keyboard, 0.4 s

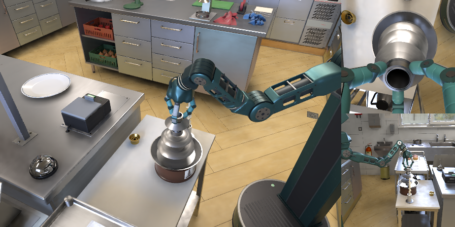R 35 585 722, -7 99 7, 70 10 -70, 39, tips 0 -27 152, 24 14 152, -25 14 152. Base. Camera 881, 1 62 78, 100 -2 0

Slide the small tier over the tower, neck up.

> f17 x15
